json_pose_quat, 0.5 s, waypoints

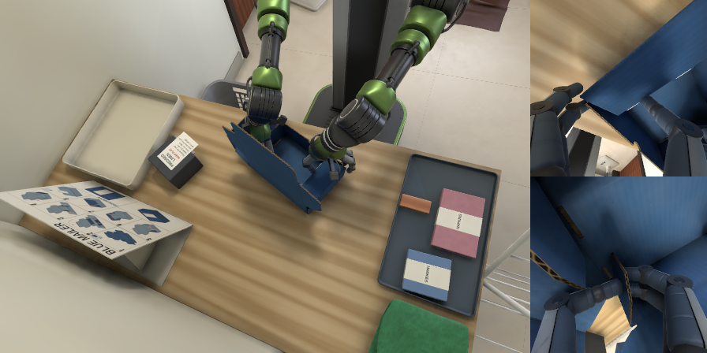R 537 -116 29, 39 10 -92, 54 78 32, 0, tips 0 -3 122, 12 9 131, -12 10 129. L 516 88 68, 0 0 -100, 46 -89 0, 74, tips 0 41 146, 12 -57 147, -12 -44 147. Base. Camera 856 230 884, -28 -33 -90, -43 88 -19
{"right": {"position": [0.537, -0.116, 0.029], "rotation": [0.172, 0.314, 0.927, 0.113], "gripper": 0.000, "thumb": [0.000, -0.003, 0.122], "index": [0.012, 0.009, 0.131], "middle": [-0.012, 0.010, 0.129]}, "left": {"position": [0.516, 0.088, 0.068], "rotation": [0.002, 0.972, 0.237, 0.001], "gripper": 0.074, "thumb": [0.000, 0.041, 0.146], "index": [0.012, -0.057, 0.147], "middle": [-0.012, -0.044, 0.147]}, "base": [0.000, 0.000, 0.000]}

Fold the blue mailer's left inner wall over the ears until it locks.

{"right": {"position": [0.532, -0.119, 0.015], "rotation": [0.165, 0.314, 0.929, 0.109], "thumb": [0.000, 0.010, 0.114], "index": [0.012, -0.009, 0.120], "middle": [-0.012, -0.007, 0.121]}, "left": {"position": [0.518, 0.087, 0.067], "rotation": [0.001, 0.972, 0.236, 0.001], "gripper": 0.057, "index": [0.012, -0.026, 0.145], "middle": [-0.012, -0.044, 0.146]}}
